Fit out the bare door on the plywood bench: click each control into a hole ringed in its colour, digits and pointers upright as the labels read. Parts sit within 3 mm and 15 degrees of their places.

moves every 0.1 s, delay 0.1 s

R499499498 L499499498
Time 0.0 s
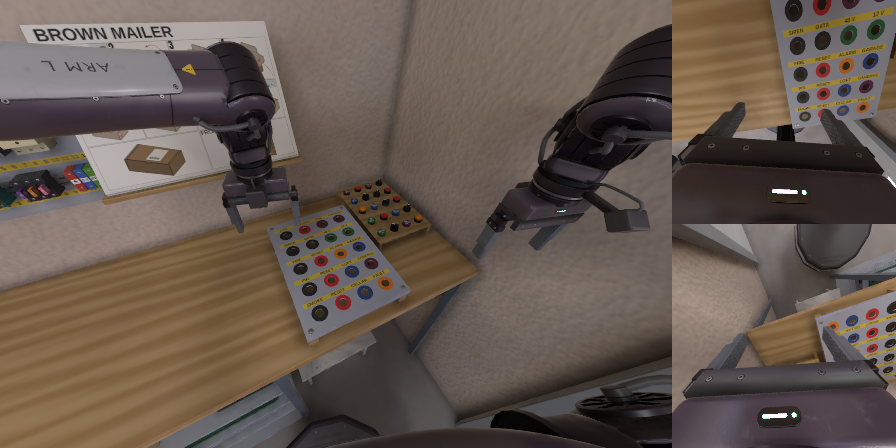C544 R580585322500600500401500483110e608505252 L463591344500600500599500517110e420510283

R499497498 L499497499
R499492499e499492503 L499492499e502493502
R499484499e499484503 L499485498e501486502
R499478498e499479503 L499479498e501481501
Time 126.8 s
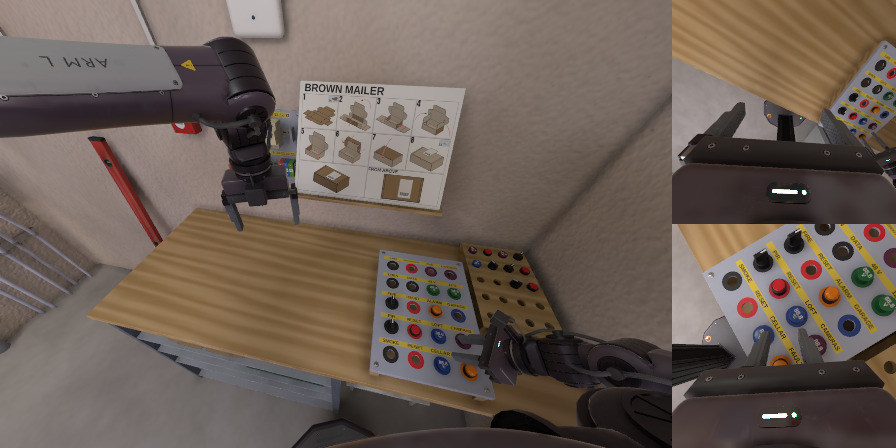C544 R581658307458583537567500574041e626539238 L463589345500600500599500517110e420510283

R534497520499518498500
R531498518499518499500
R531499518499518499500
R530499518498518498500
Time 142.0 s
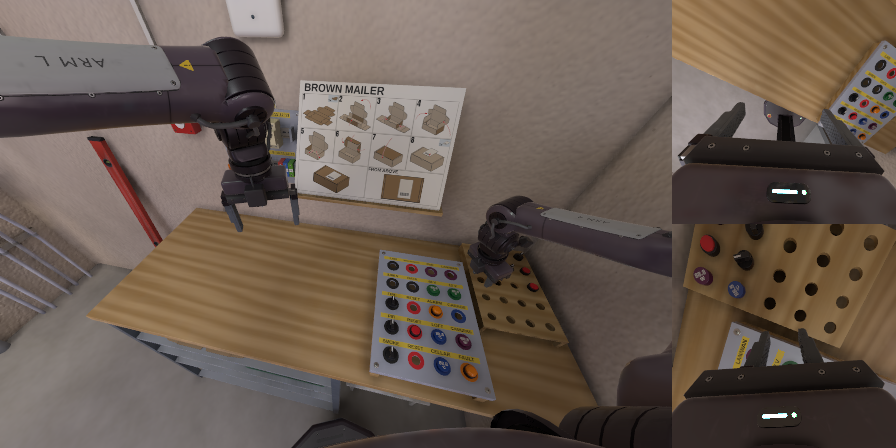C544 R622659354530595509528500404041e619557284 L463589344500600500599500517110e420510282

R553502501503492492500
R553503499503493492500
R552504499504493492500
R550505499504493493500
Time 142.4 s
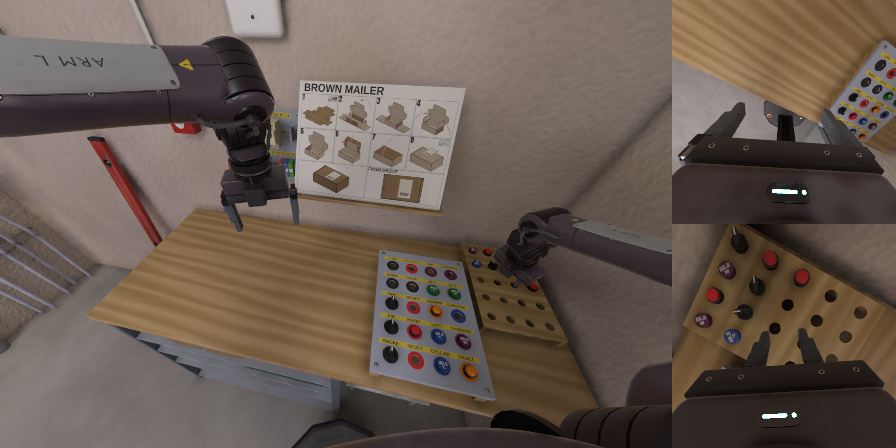C544 R646660354539590516539500408041e622558278 L463589344500600500599500517110e420510282

R544505500503494495500
R537506501502496497500
R526505501501498498500
R516504501501499499500
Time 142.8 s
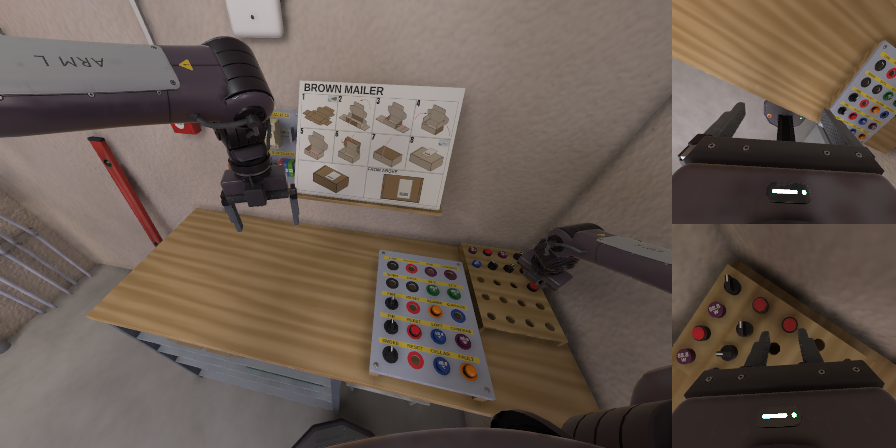C544 R665664355544587522546500411041e622560278 L463589344500600500599500517110e419510282

R507503500501499499500
R502502498
R500500498
hold
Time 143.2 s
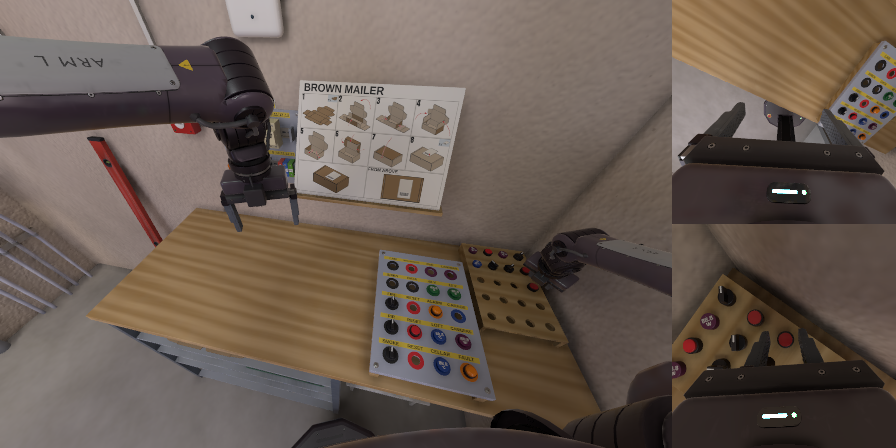C544 R668665355544587524547500412041e621561279 L463589344500600500599500517110e420510282

hold
hold
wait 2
R498498498
hold
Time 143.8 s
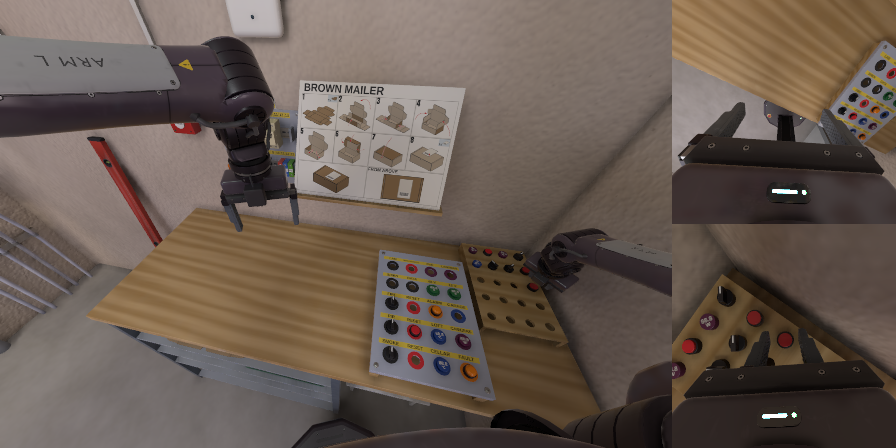C544 R668666355544586524547500412041e621561279 L463589344500600500599500517110e420510282

hold
hold
R500505498
R500511498
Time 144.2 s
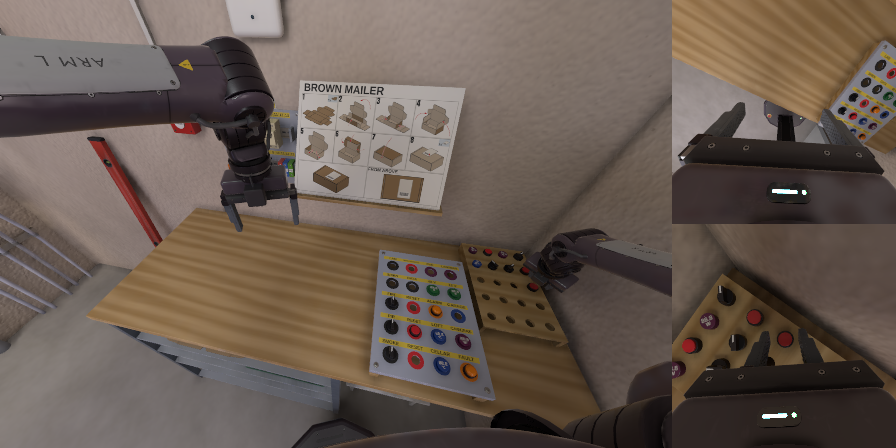C544 R668666355544586524547500412041e622561279 L463589344500600500599500517110e420510282

R499514498
R498513499
R499509498
R499504498
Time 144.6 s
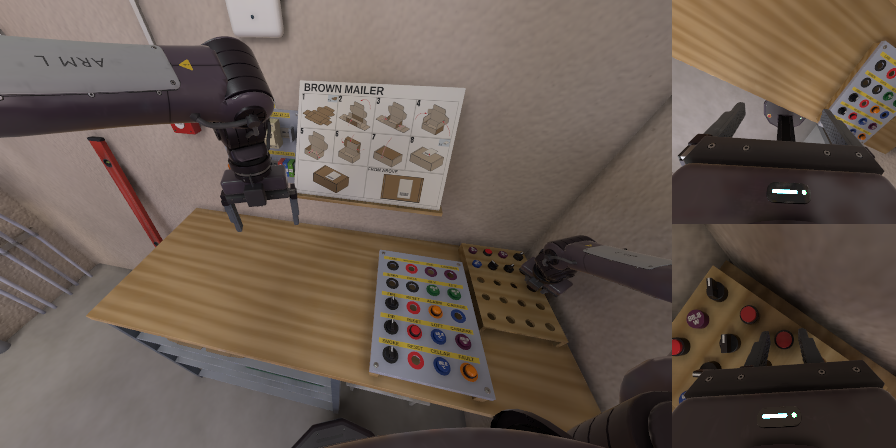C544 R668673355544587524547500412041e619564283 L463589344500600500599500517110e420510282

hold
hold
R499498499500500500460
hold
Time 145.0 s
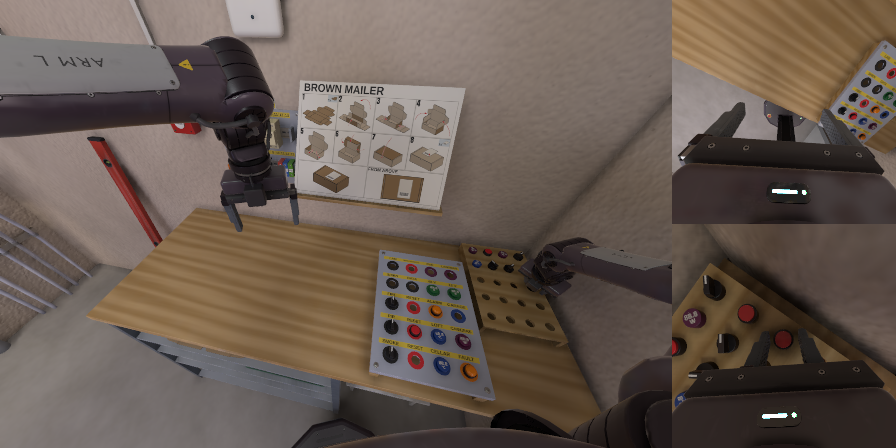C544 R668673355544586524547500412041e619564283 L463589344500600500599500517110e420510282

hold
hold
hold
hold
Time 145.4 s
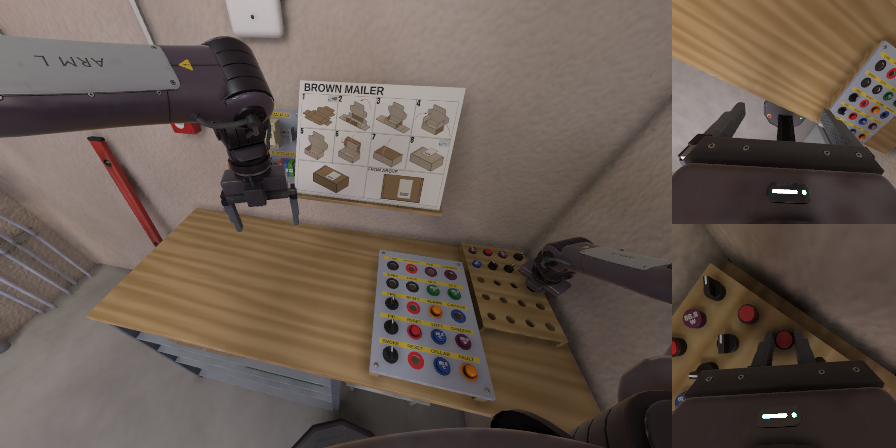C544 R668673355544587523547500412028e619564283 L463589344500600500599500517110e420510282

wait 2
R499490499
R499480499
R499471498
R497467499
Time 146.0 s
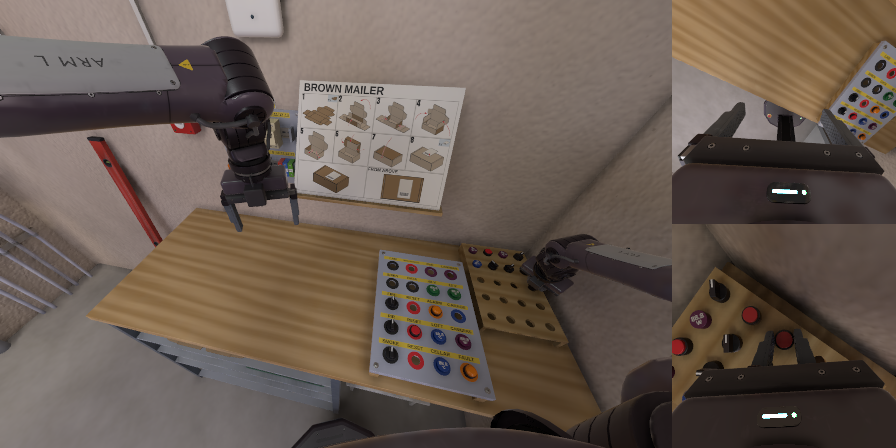C544 R668669355544586524547500412027e620562281 L463589344500600500599500517110e420510281

R490472510500502500500
R481481520500504500500
R468488525500507500500
R456491521500511500500
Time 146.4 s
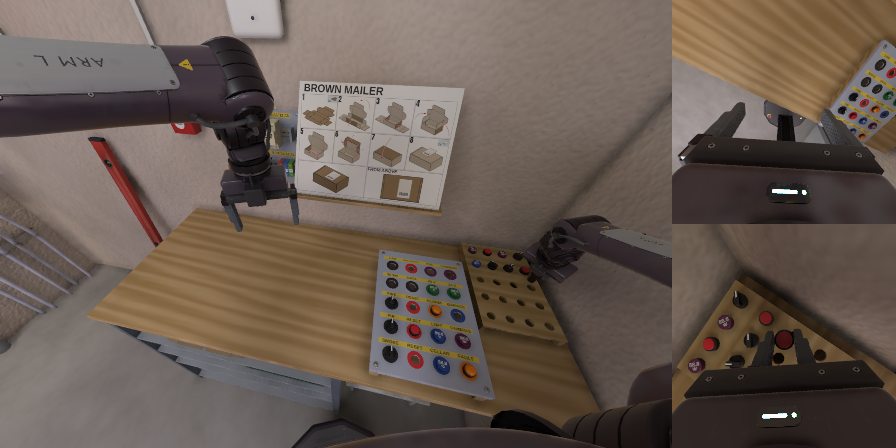C544 R662657362545587522543501410027e619559283 L463589344500600500599500517110e419510282

R449493508499513499500
R447493495500513500500
R449494484500513500500
R451495477500513500500
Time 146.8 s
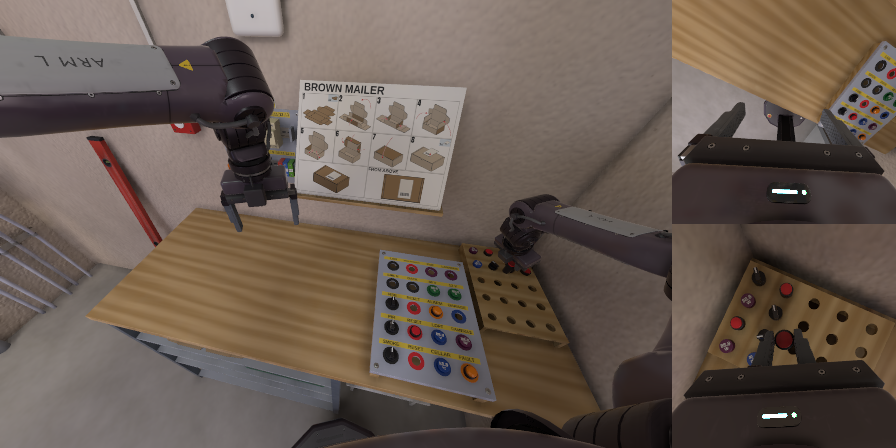C544 R641655363548587513525500403027e616559289 L463589344500600500599500517110e420509281

R452497473500513500500
R453498471499512500500
R453498469499511501500e491498512
R454498467500511501500e489491514
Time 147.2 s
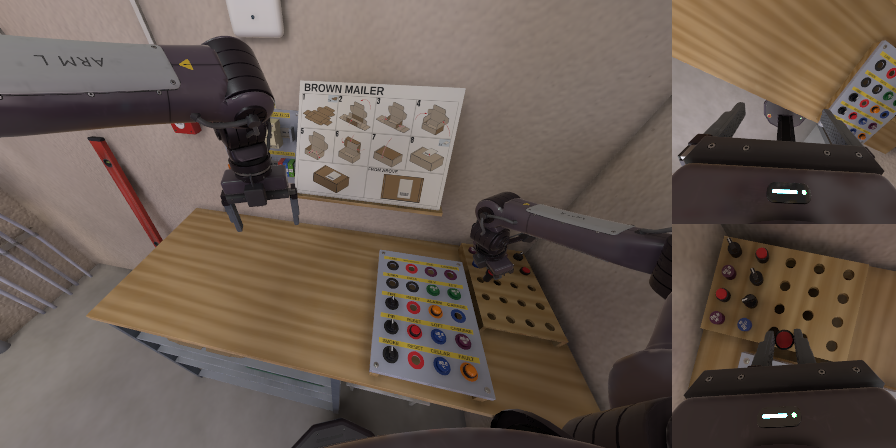C544 R620654353550586504507500400027e614559292 L463589344500600500599500517110e420510282

R455498465500511500500e485484519 Le503500502
R456499463499511500500e480480522
R457499462499511500500e478479522
R457500462499510501500e477484521
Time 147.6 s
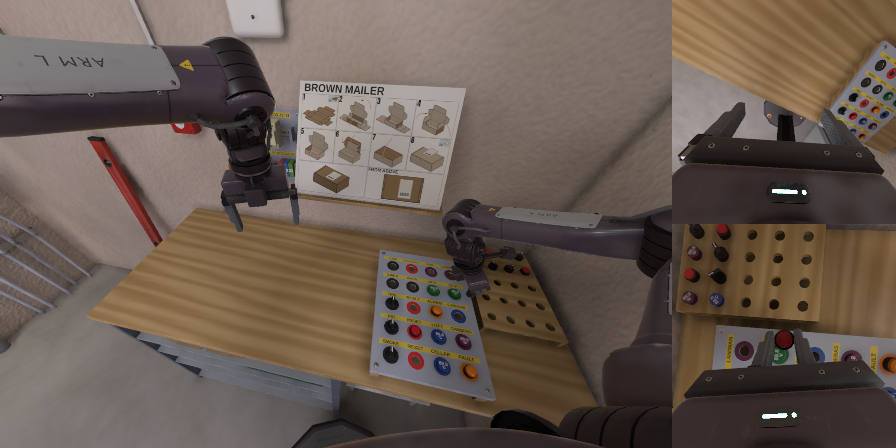C544 R600653338550586496491501400027e607551300 L463590344500600500599500517110e420510282

R458501462499510501500e476488520
R458501461499509500500e475492520
R458502461499509500500e475497519
R457502461499508501500e472496519
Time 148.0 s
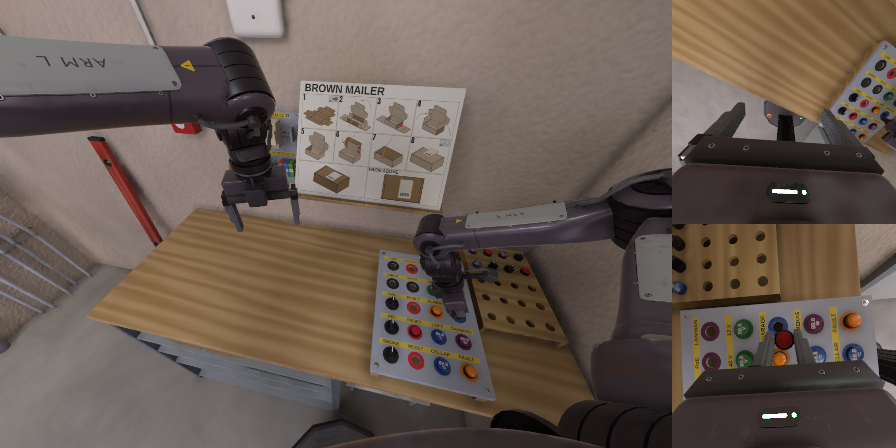C544 R584654324549586490479501402027e600548306 L463590344500600500599500517110e420509282

R457503462500508501500e463491521
R458504464500507500500e459493521
R462505467499506500500e463500517
R468506472499505501500e467500513
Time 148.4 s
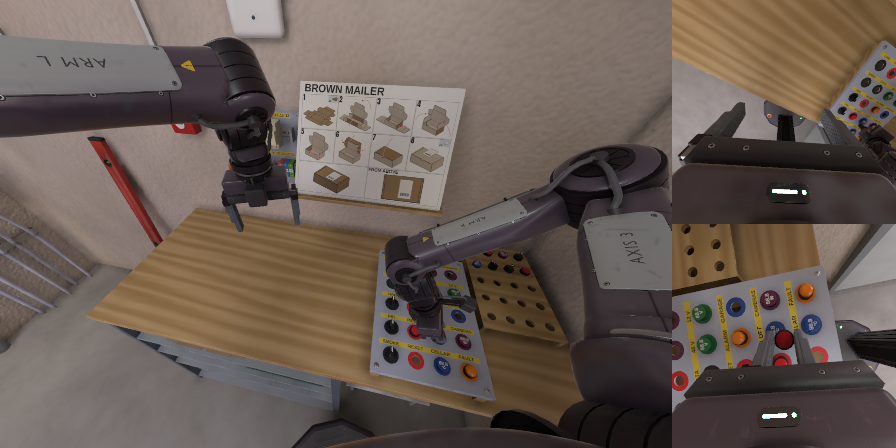C544 R564655307548586484467501405027e581545316 L463590344500600500599500517110e421510282

R477506480500504501500e474501509
R484505486e483507505
R491505492e491507503
R497503496
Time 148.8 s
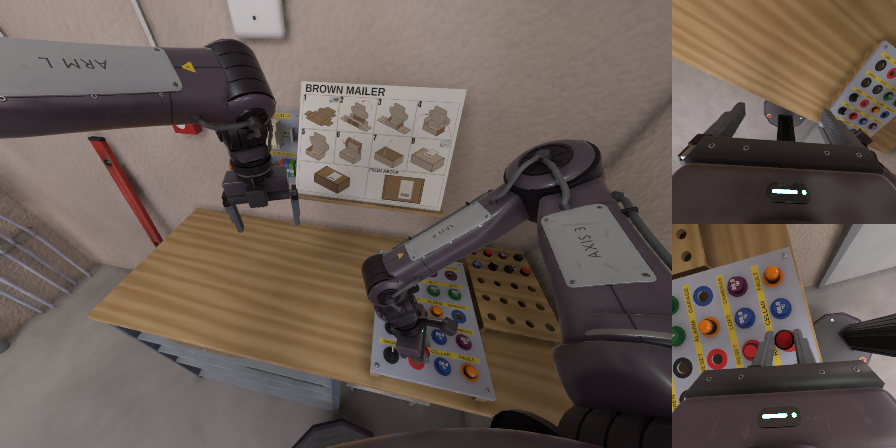C544 R555658299547587482463500407027e574546319 L463590344500600500599500517110e421509282

hold
R499500499
hold
hold
